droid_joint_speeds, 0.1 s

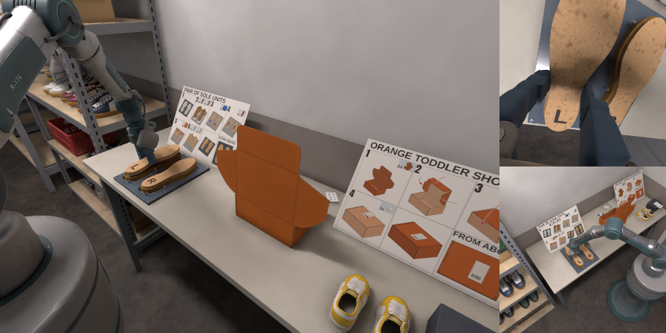R joints -21 56 85 -13 41 -133, 623 184 63, 2 -15 -99, -28 -95 14, 51. Torso joints 303. Base. Camera -56 -512 613, 78 30 -54, 37 -93 1

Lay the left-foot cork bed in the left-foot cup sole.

[-0.01, 0.03, 0.01, -0.01, -0.04, 0.02, 0.54, 0.000, 0.000, 0.000, 0.00]
